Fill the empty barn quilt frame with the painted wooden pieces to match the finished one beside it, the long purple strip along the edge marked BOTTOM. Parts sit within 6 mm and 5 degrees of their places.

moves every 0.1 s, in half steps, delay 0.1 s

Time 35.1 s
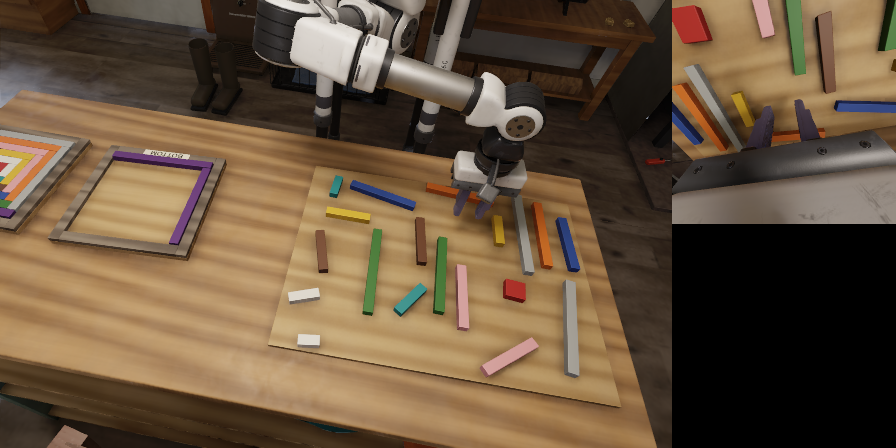C553 R574646368500600501401499515030e488576393

R616510495
R605518494
R590526496498502499500
R561528498
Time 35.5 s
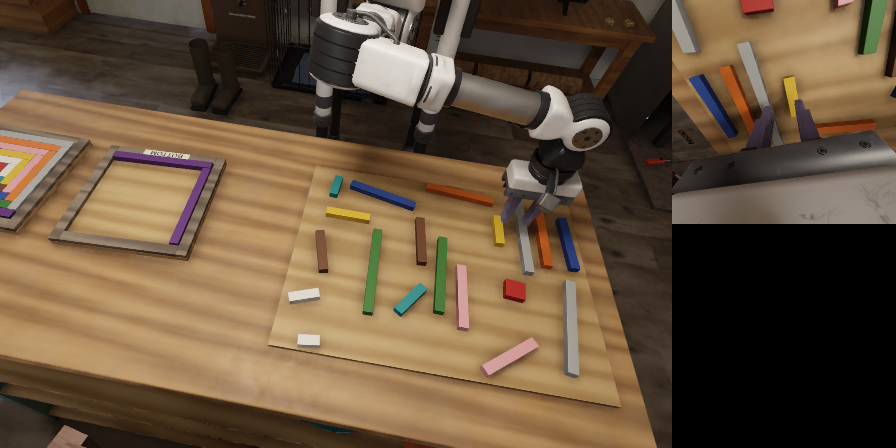C553 R596649367499600500401499515030e508578384

R534528499
R513516497501500498500
hold
R500500500
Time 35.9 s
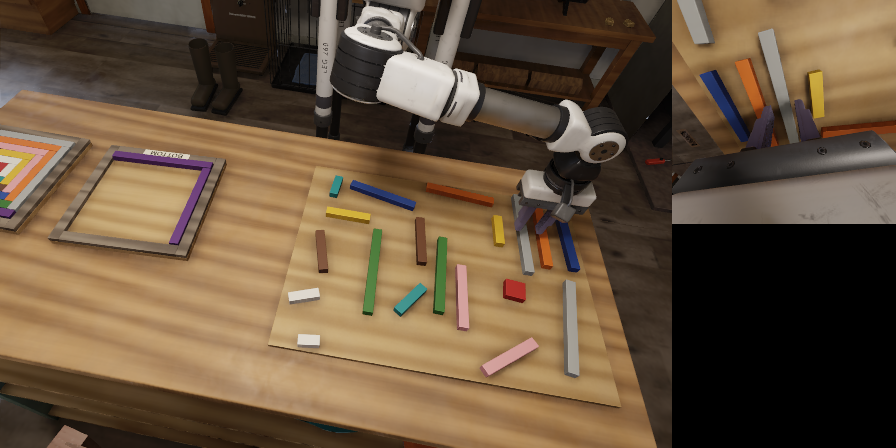C553 R601653367500600500401500516030e512580382

hold
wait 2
R500508500
R500514500
R500518500
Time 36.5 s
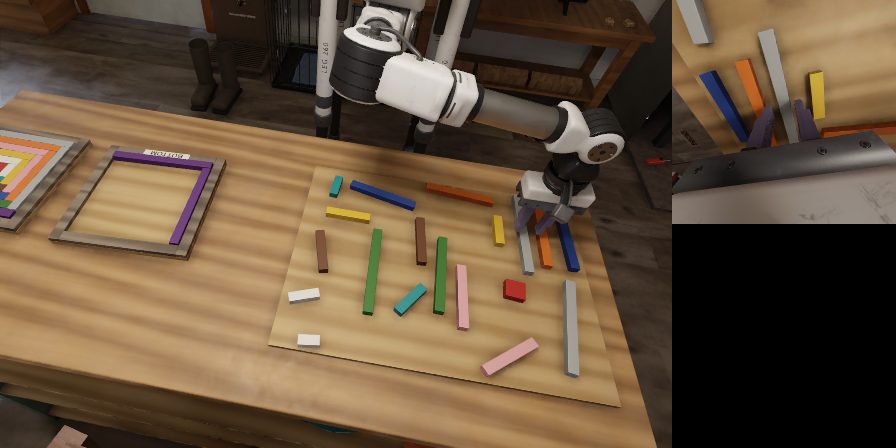C553 R601654367500600500401500516030e512581382

R500518500
R499514502
R500510500
R498506499
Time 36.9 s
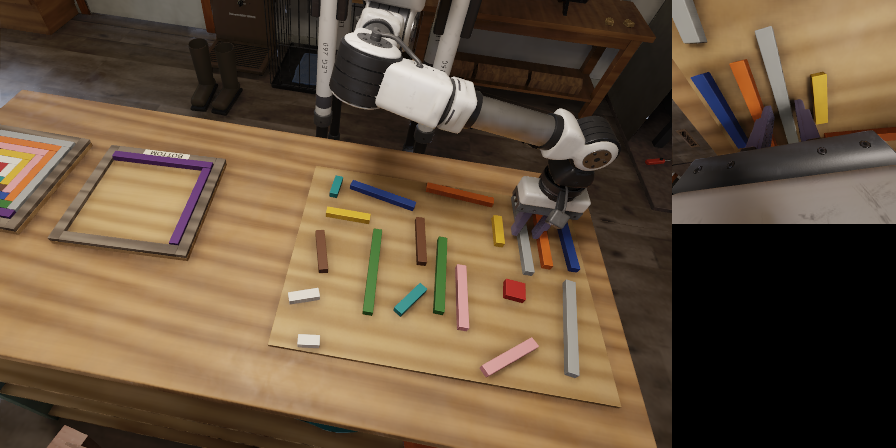C553 R601657367500600500401500515030e512582382

hold
hold
R500498500500500500479
hold
hold
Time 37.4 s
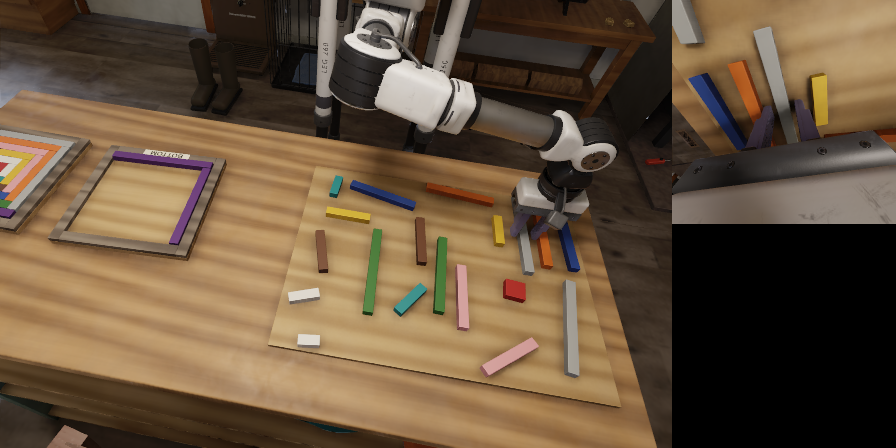C553 R601658367500600500401500515026e512582382

hold
hold
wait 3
R500484500
R496466501
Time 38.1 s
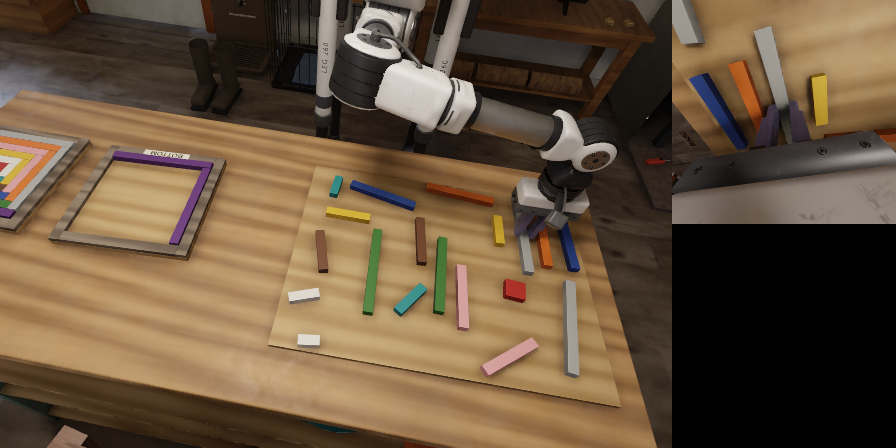C553 R601657367500600500401500515016e512582382

R469454498500506500500
R440452498500514500500e442476523
R410460496500520500500e418478533
R395474496500524500500e407480543
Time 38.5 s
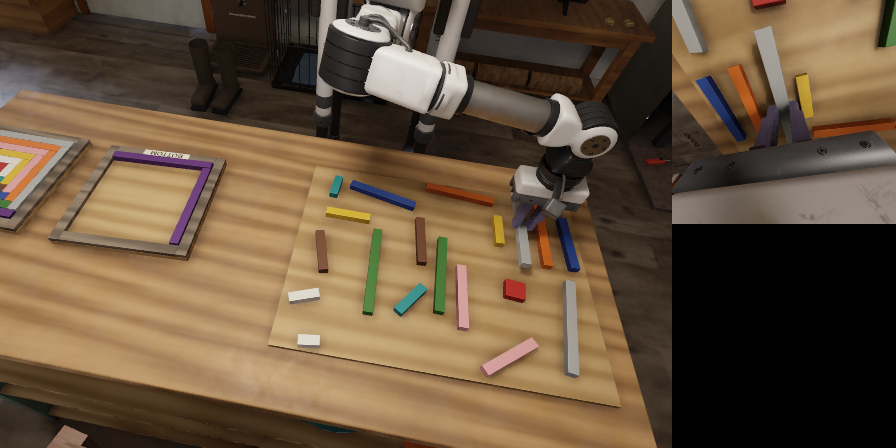C553 R592648367501600500402501522016e501577387

R387484496499526502500e405484551
R385490495499526502500e403508550
R385494495499526502500e403526552
R386498493500526500500e409522558
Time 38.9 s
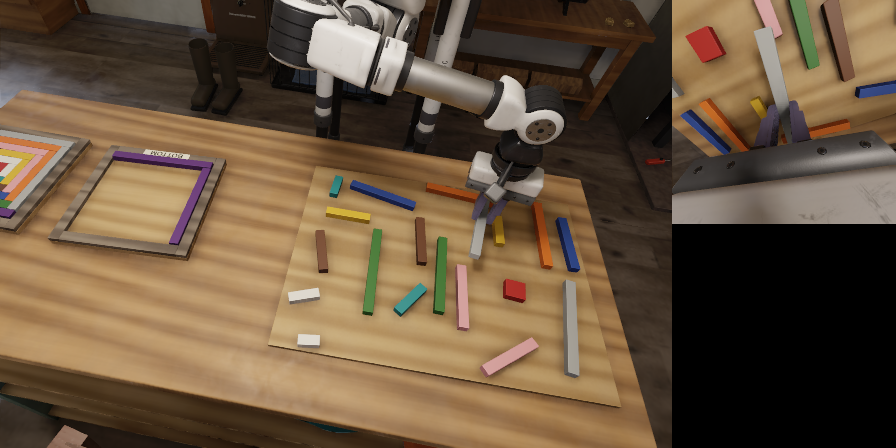C553 R569645366500600499408500539016e481578397

R385500495500524500500
R385498495499524502500
R387500496499526502500
R388500494499526502500
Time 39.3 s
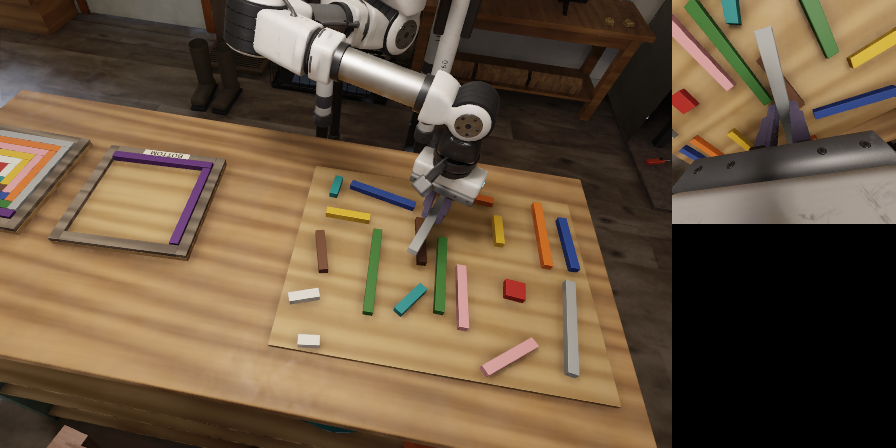C553 R545645364500600499417500555016e464578412

R385500495500526500500
R385498495500526500500
R385498495499526502500
R387500496499524502500
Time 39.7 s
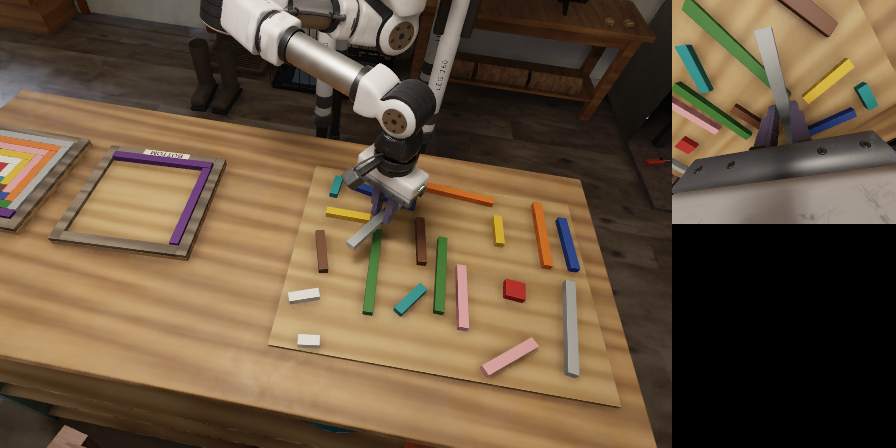C553 R521645363500600499429501570016e454579428

R385500495499524502500e467510566
R385500495500526500500
R385500495500526500500
R387500496499526502500
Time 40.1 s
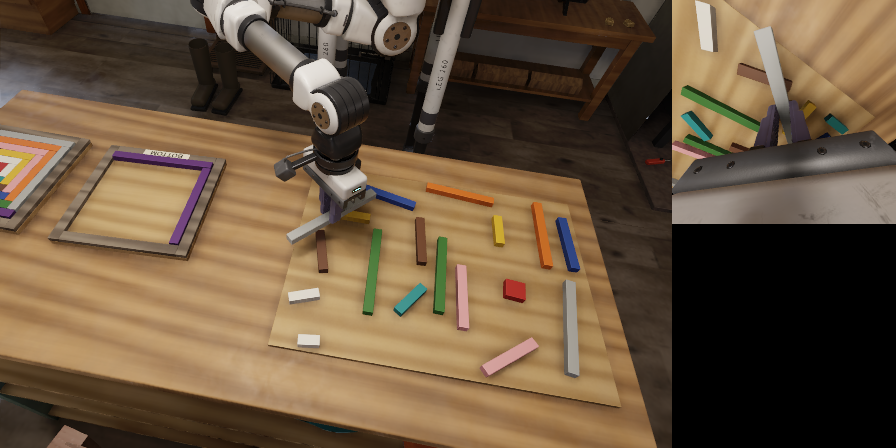C553 R497645362499600499443501582016e448581441

R388498494499526502500
R386498493499526502500
R385500495500526500500
R385500495500526500500
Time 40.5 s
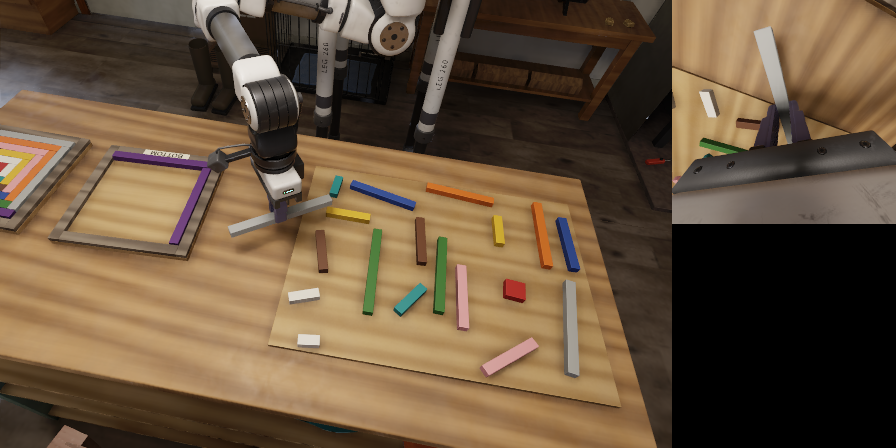C553 R473644361498600499459500591016e446582449

R387500496501524502500
R385500495501524502500
R385500495499526502500
R385500495499526502500
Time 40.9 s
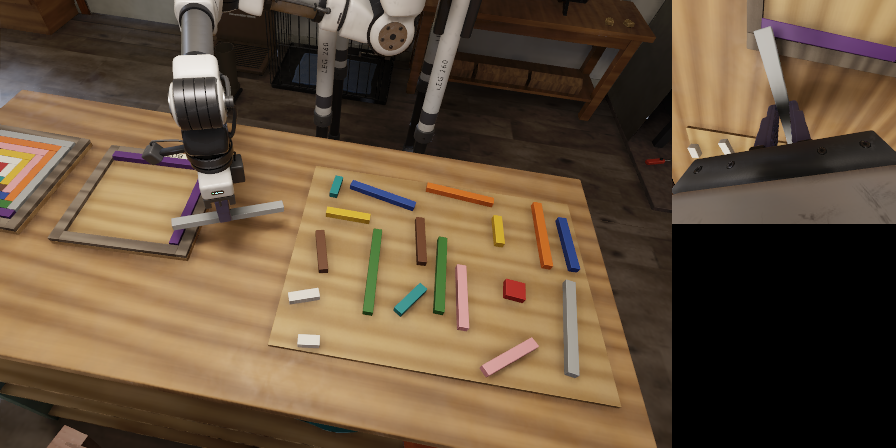C553 R449644360498600500476500597016e445583451

R387502496499526502500
R388504494499526502500
R388508494500526500500
R388510494500524500500
